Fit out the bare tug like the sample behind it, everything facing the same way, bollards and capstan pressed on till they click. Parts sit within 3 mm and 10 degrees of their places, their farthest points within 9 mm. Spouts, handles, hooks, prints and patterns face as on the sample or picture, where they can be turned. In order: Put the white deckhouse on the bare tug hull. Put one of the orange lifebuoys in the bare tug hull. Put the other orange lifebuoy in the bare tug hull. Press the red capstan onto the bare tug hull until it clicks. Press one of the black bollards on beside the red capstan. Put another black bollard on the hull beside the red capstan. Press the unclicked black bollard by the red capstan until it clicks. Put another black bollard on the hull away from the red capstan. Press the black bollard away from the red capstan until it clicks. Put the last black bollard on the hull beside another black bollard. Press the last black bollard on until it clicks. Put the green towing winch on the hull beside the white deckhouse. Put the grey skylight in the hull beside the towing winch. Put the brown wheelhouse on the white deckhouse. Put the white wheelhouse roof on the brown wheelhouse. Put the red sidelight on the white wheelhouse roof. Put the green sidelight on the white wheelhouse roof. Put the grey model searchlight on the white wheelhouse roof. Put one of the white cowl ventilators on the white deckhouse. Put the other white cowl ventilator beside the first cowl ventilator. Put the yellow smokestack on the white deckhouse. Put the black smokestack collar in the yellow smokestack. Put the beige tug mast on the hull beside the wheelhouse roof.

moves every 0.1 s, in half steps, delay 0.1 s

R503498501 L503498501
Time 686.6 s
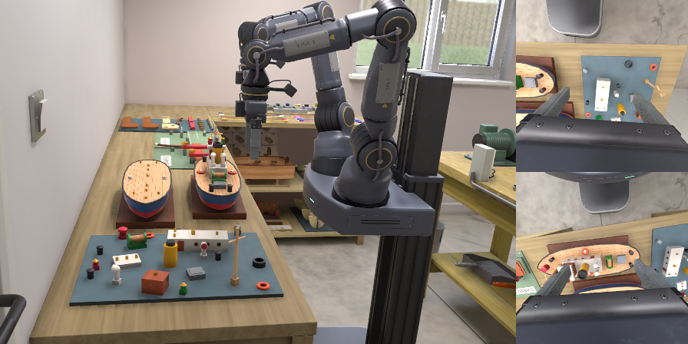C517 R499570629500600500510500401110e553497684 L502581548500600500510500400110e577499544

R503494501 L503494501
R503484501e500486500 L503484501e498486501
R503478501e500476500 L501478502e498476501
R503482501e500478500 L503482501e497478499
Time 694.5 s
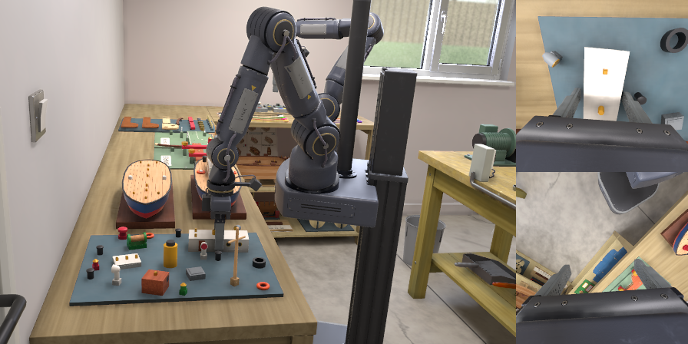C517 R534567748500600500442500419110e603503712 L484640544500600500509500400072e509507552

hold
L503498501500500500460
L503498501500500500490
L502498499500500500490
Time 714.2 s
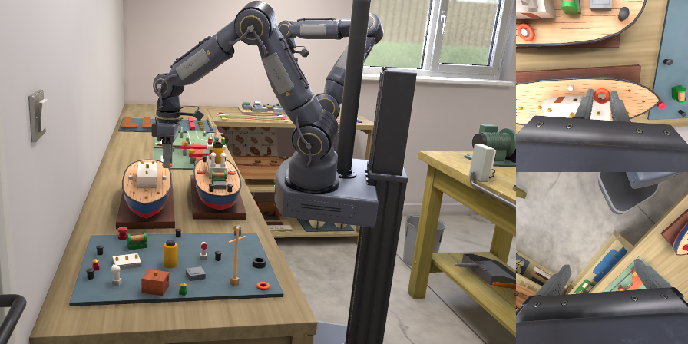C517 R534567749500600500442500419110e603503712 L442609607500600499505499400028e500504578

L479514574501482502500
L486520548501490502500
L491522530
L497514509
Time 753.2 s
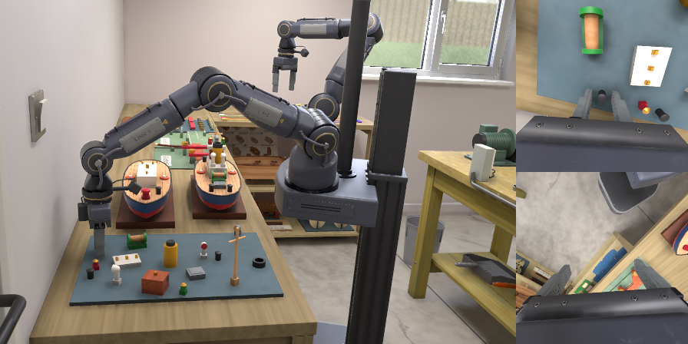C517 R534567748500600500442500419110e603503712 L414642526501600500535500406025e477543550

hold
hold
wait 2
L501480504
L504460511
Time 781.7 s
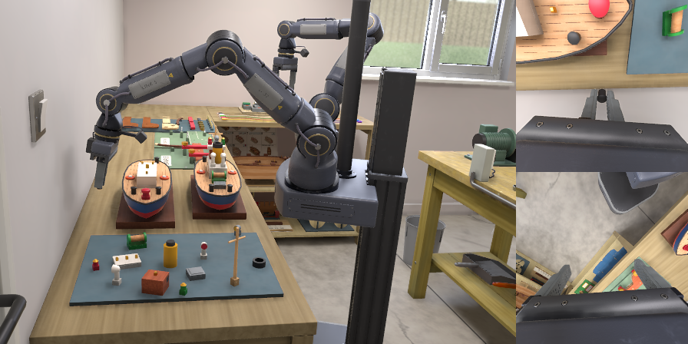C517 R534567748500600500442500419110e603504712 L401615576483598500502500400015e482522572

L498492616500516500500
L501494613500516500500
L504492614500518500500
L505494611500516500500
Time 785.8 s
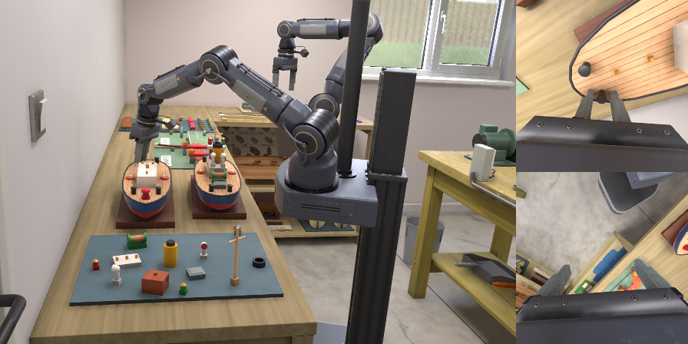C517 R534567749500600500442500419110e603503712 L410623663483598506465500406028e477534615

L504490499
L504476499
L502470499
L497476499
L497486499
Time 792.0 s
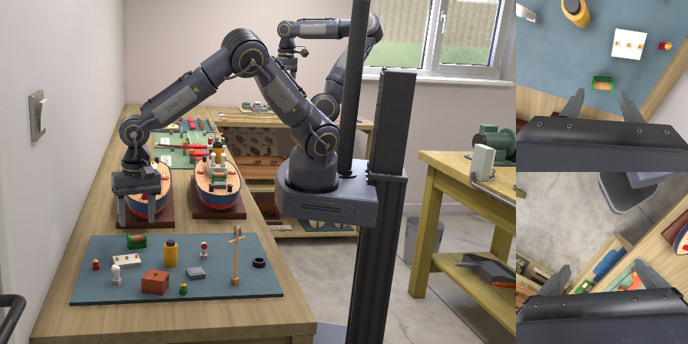C517 R534567748500600500442500419110e603503712 L434629539501600500409501458060e495521547

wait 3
L502498499
hold
hold
L503498501
hold
hold
L501524502501500502500
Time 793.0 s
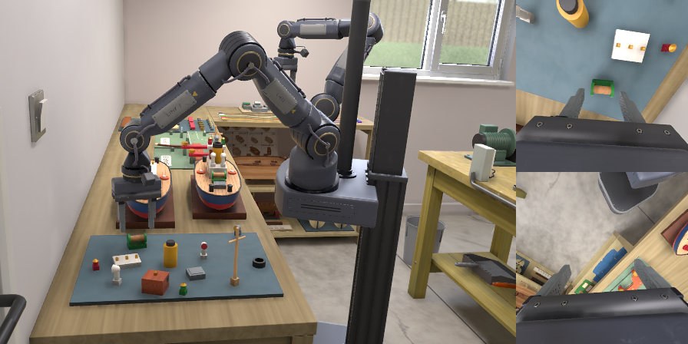C517 R534567748500600500442500419110e603503712 L434631539501600500409500458060e494523547

L501546502
L503550501
L500534500
L500522500
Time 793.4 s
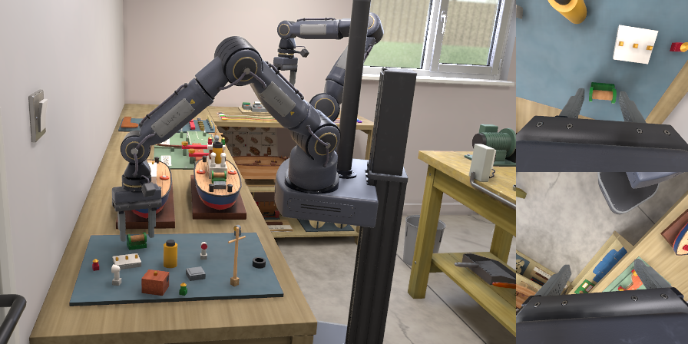C517 R534567748500600500442500419110e603503712 L434638539500600500409500458060e491526546

L503512501
L502504499
hold
hold
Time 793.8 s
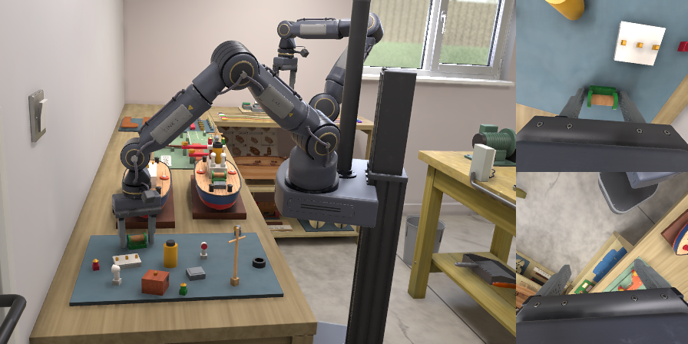C517 R534567748500600500442500419110e603503712 L434642539500600500409500458060e489528545

L503498501500500500460
L503498501500500500460
L503498501500500500460
L502498499
L502498499500500500460
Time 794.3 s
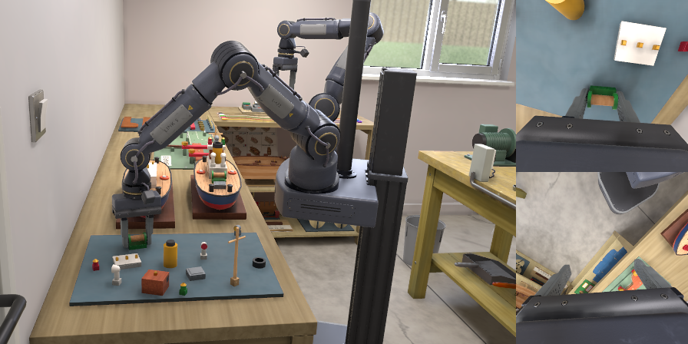C517 R534567748500600500442500419110e603503712 L434642539500600500409500458044e489528545

L502498499500500500490
L502498499500500500490
L502498499500500500490
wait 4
L501480502
L501456504
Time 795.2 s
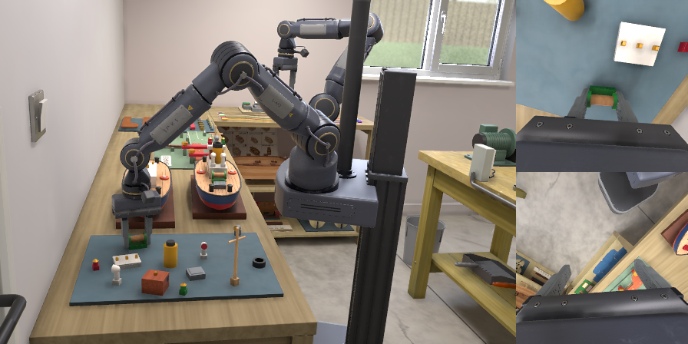C517 R534567748500600500442500419110e603503712 L434642539500600500409500458043e490528546

L500426508
L500406515
L498396528500502500500
L497400543
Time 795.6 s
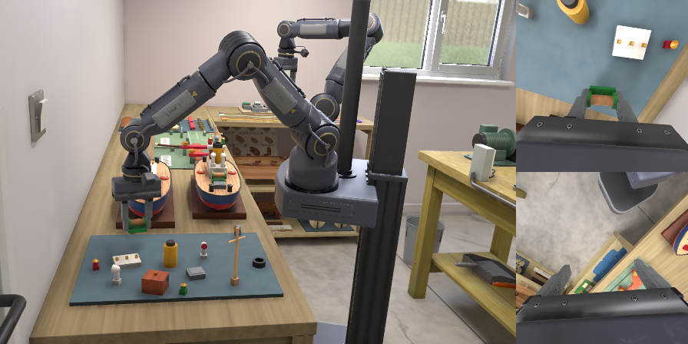C517 R534567748500600500442500419110e603503712 L433626541500600500409500458043e496519549

L494410563500504500500
L492426582500506500500
L490448597500508500500
L488464604502508499500
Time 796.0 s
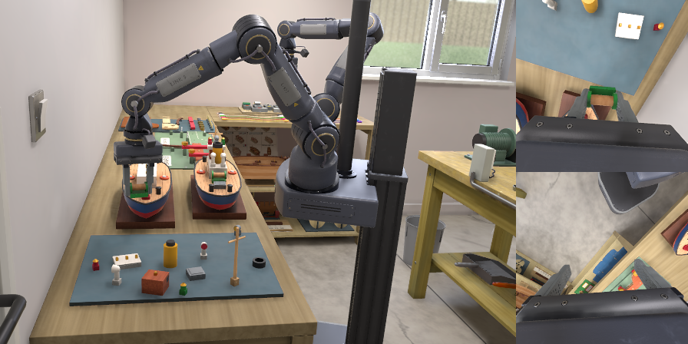C517 R534567748500600500442500419110e603503712 L432610553500600500408500460043e500513553

L488478609502508499500
L486486609500508500500
L486490611500510500500
L486492611500510500500
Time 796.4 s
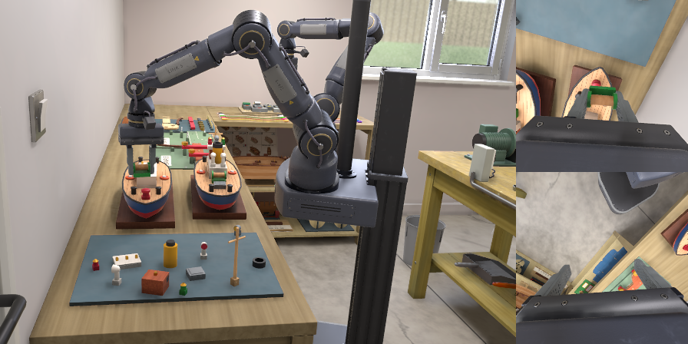C517 R534567748500600500442500419110e603503712 L429605575500600500406500466043e498511561

L488496609500510500500
L488500609500510500500e466514538
L487500613503510501500
L486502611503510501500
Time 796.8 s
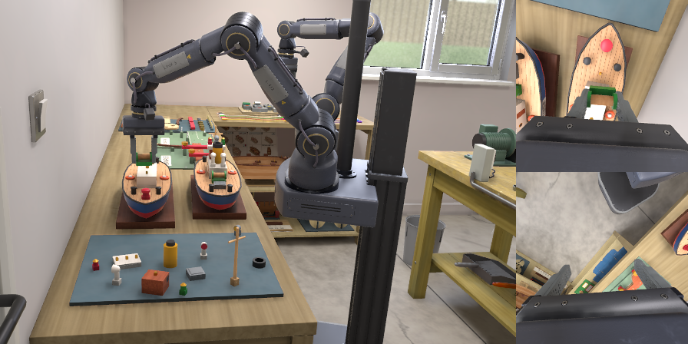C517 R534567749500600500442500419110e603503712 L426604601500600500404500474043e489514571

L486502611501510502500
L488506609500508500500
L488512610500508500500
L488522604500508500500
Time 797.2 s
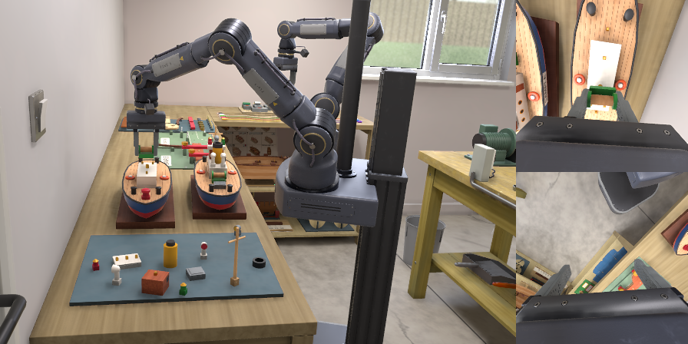C517 R534567749500600500442500419110e603503712 L424605621500600500402500479043e484517581

L490536589
L492546568503504501500
L495544537
L499536517
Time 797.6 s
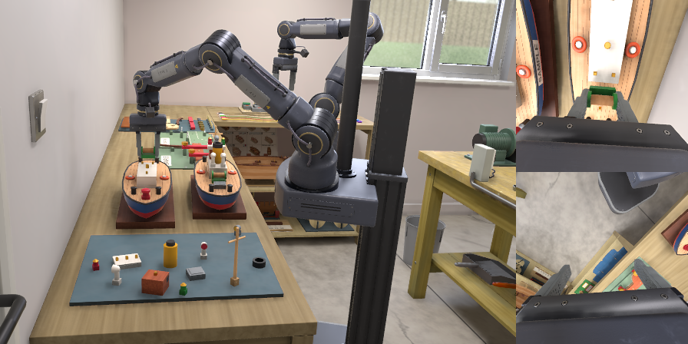C517 R534567749500600500442500419110e603503712 L421612640500600500401500483043e478525593

L501522504
hold
hold
hold
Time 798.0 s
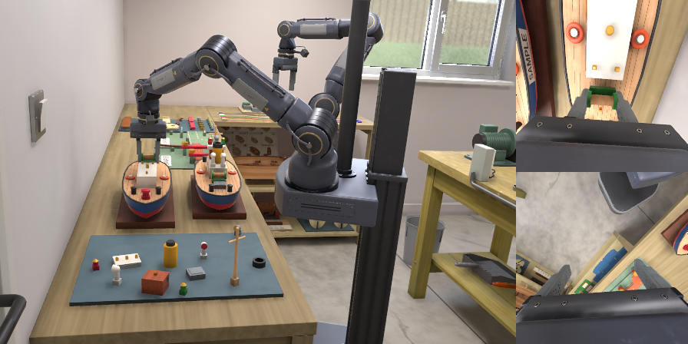C517 R534567749500600500442500419110e603503712 L421617642500600501401500484043e476527595

L501506497498500501500
L501512496
L501516497
L501514497500498500500
L501512497
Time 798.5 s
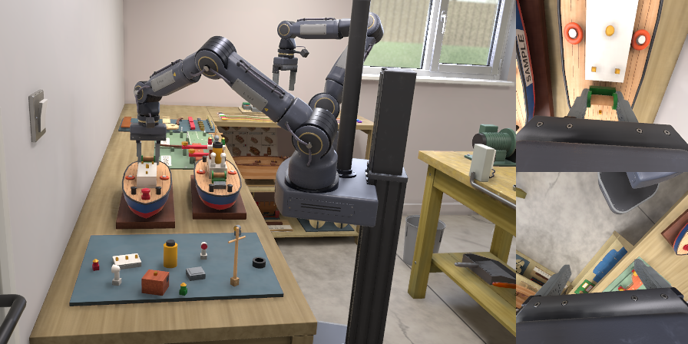C517 R534567749500600500442500419110e603503712 L421620642500600500401500484043e475528596

L501510497
L502510499
L502510499
L502508499
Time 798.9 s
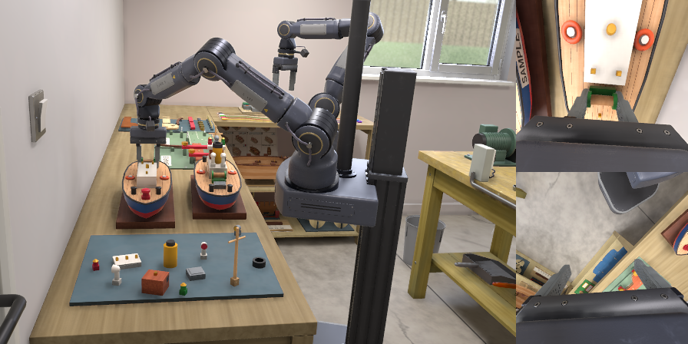C517 R534567749500600500442500419110e603503712 L421622642500600500401500483043e475530596

L501508497
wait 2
L501502497
L501500497500500500512
L501498497
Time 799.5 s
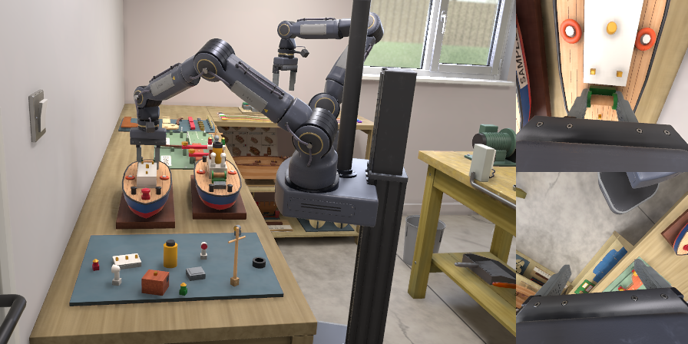C517 R534567749500600500442500419110e603503712 L421623642500600500401500483043e475530596

hold
hold
hold
L502488499
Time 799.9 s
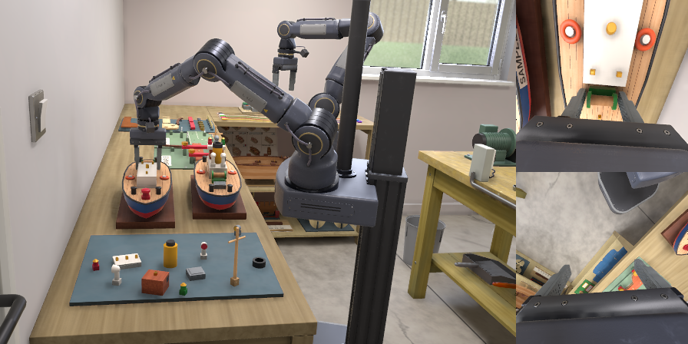C517 R534567749500600500442500419110e603503712 L421623642500600500401500483055e475530596

L502476499
L502460499
L504450492
L513438469500496500500
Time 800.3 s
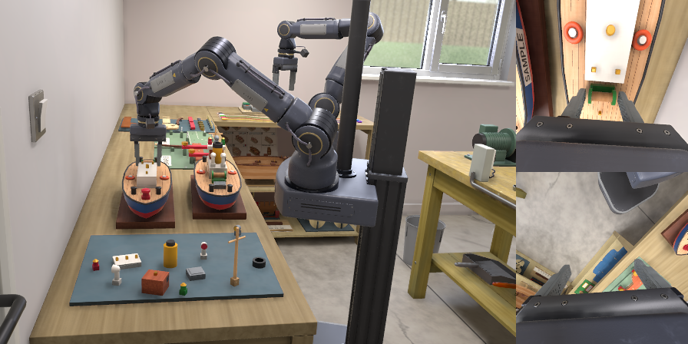C517 R534567749500600500442500419110e603503712 L421617642500600500401500483055e477527595

L527436437500488500500
L535448412500478500500
L541464397500470500500
L544480392500464500500
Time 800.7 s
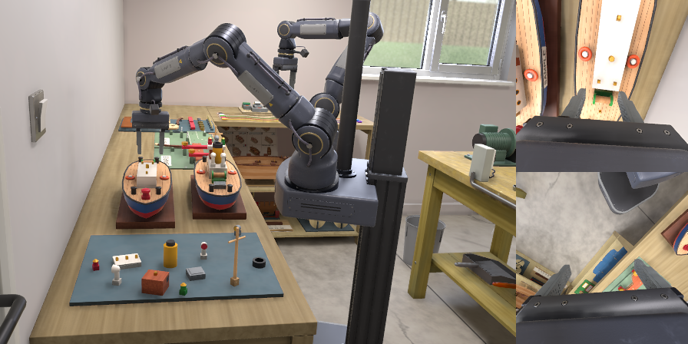C517 R534567749500600500442500419110e603503712 L426606629500600500404500473055e485515584

L545486390499460498500
L545492394499460498500
L542496399500460500500
L542500399500460500500
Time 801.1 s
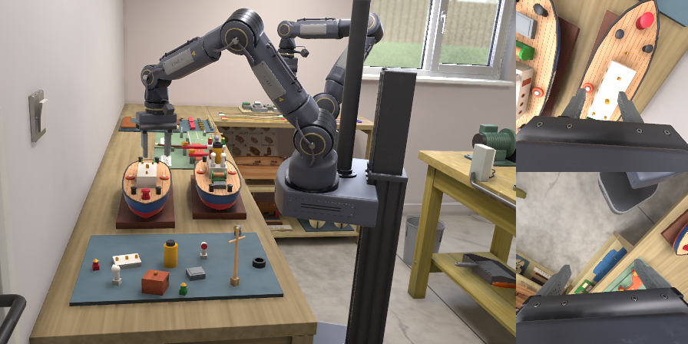C517 R534567749500600500442500419110e603503712 L435604607500600500415500447055e497507572

L541502402500460500500
L537504409500460500500
L539506408499460498500
L539510408499460498500
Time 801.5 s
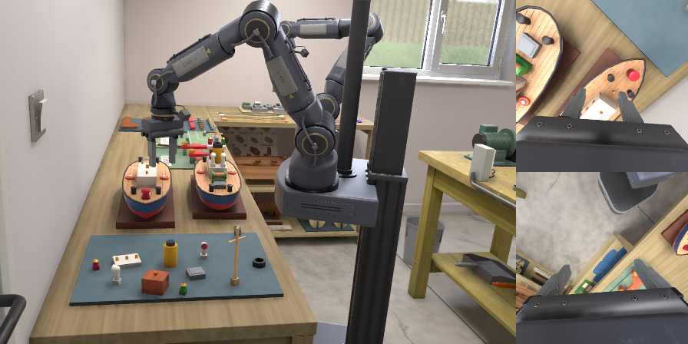C517 R534567749500600500442500419110e603503712 L442604587500600500434500425055e506503565

L539512408500460500500
L537514411500460500500
L537516409500460500500
L537520409500460500500
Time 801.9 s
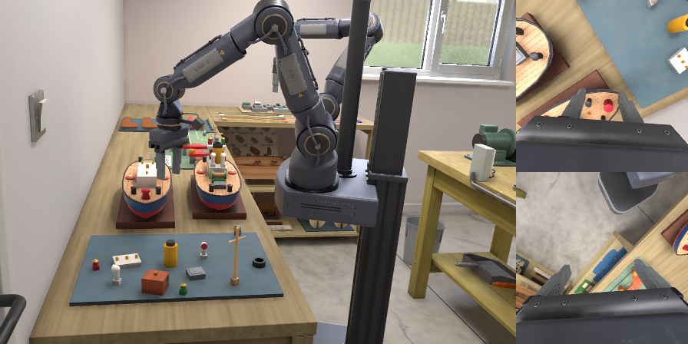C517 R534567748500600500442500419110e603503712 L449607571500600500455500411055e511502561

L538522407500460500500
L539526408498462501500
L538528407498462501500
L539532402500460500500
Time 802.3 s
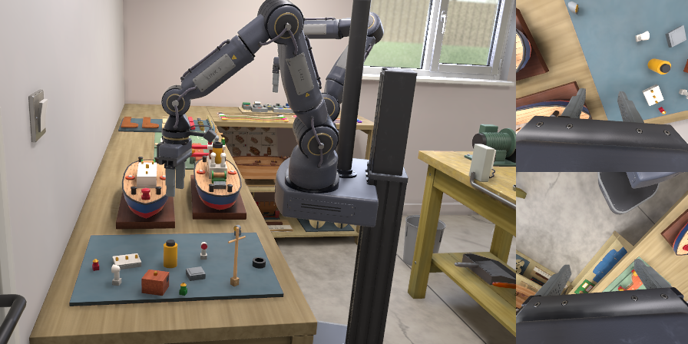C517 R534567748500600500442500419110e603503712 L457612549500600500485500401055e515502557

L540536400500460500500
L540540400500462500500
L540542400500462500500
L542544399500464500500
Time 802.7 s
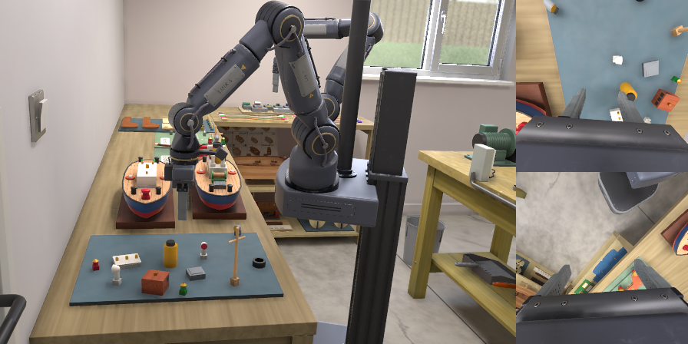C517 R534567748500600500442500419110e603503712 L464620529500600501513501401055e513506551

L541548402498468501500
L536550413498474501500
L530550428498482501500
L521544452500490500500
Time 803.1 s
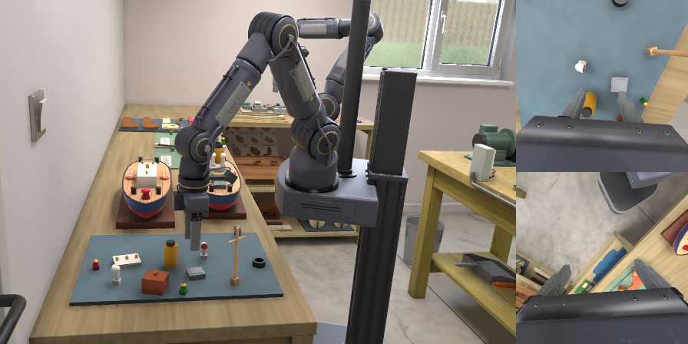C517 R534567748500600500442500419110e603503712 L472630510500600500534500406055e509513543

L513534473
L505518490
hold
hold
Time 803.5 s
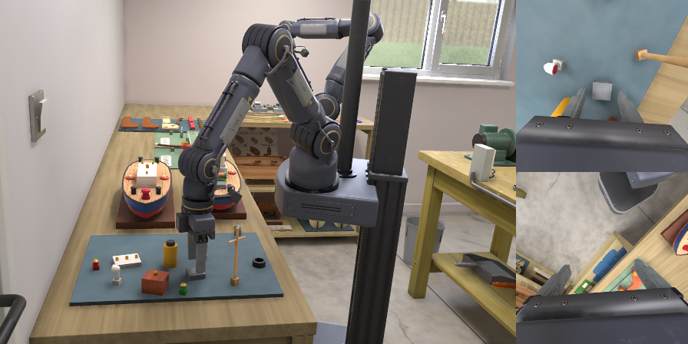C517 R534567748500600500442500419110e603503712 L474636505500600501536501407055e507516540

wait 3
L501498502
hold
L501498502
hold
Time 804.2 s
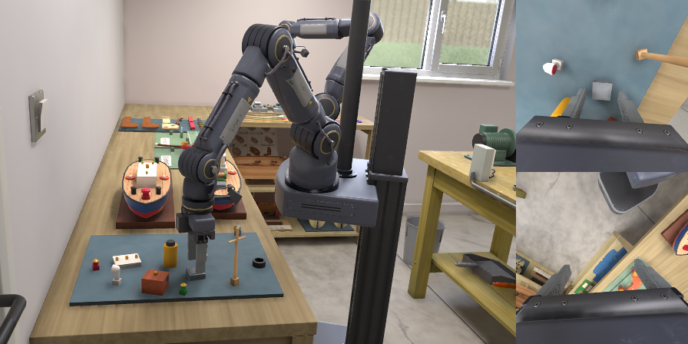C517 R534567748500600500442500419110e603503712 L474636505500600500536500407055e507516540

hold
L500512500
L500526500
L501528502
L501520502
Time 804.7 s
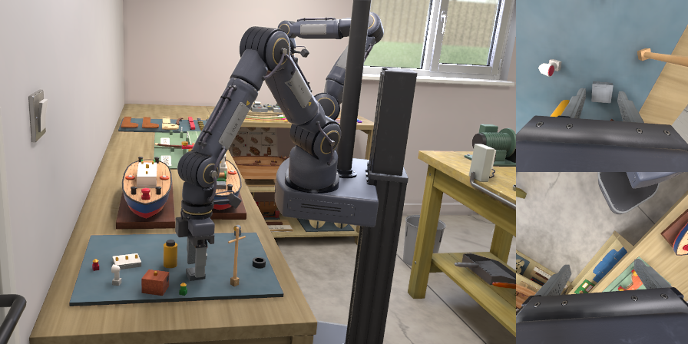C517 R534567748500600500442500419110e603503712 L474640505500600500536500407055e506518539

L501512502
L500508500
hold
hold
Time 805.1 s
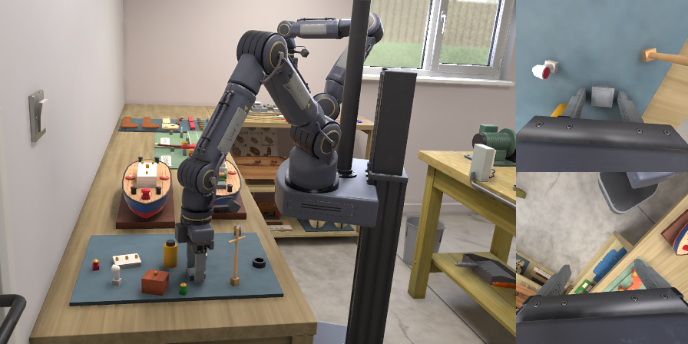C517 R534567748500600500442500419110e603503712 L473642505500600500536500407055e504520538

L503498501500500500460
L503498501500500500460
L503498501500500500460
L502498499500500500460
L502500499500500500464
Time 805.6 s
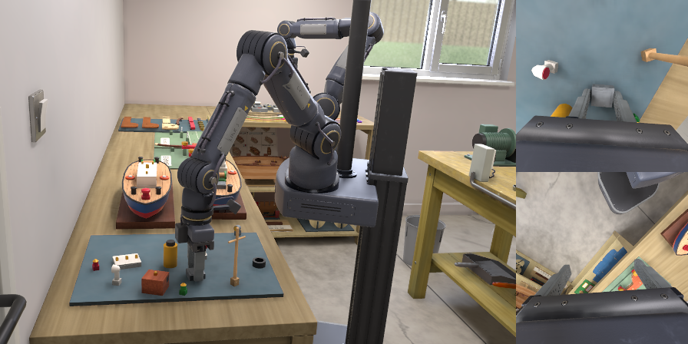C517 R534567748500600500442500419110e603503712 L474642505500600500536500407036e505520538

hold
L501498502
hold
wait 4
L501480502
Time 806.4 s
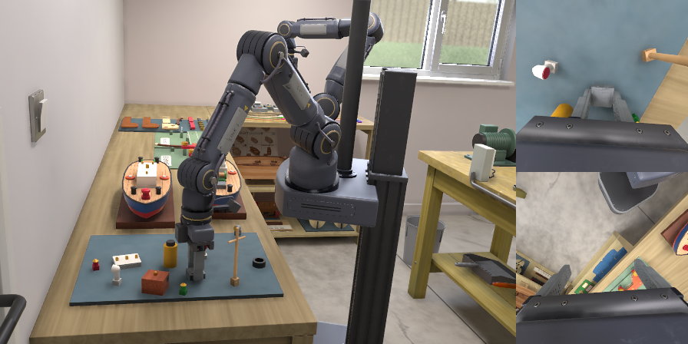C517 R534567748500600500442500419110e603503712 L474642505500600500536500407035e505520538

L500460506
L496434522
L492420542
L486422569
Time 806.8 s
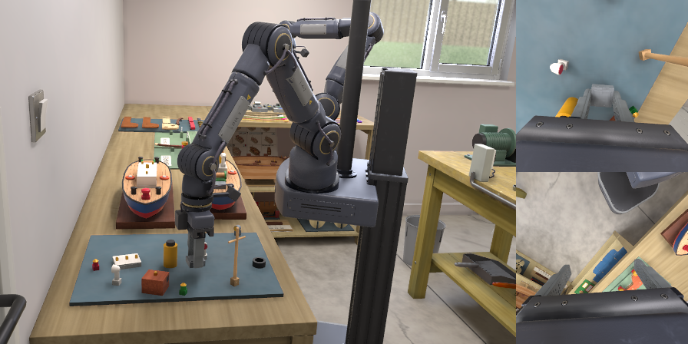C517 R534567748500600500442500419110e603503712 L473631509500600500536500407035e509512544

L482438589500502500500
L478458599499504498500
L476468604
L472474607500504500500
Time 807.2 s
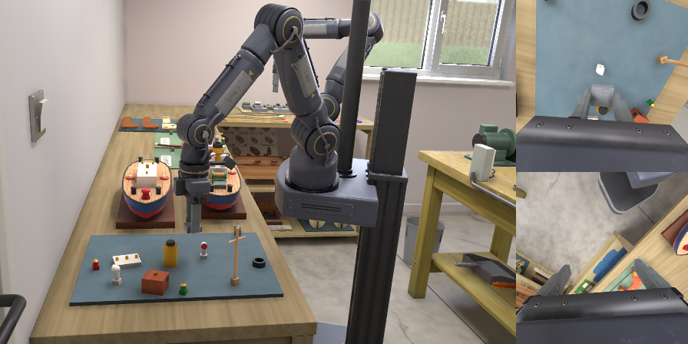C517 R534567748500600500442500419110e603503712 L469622526500600500535499406035e514505551

L471476609501504502500
L472478605502506499500
L471476608
L468478606502504499500
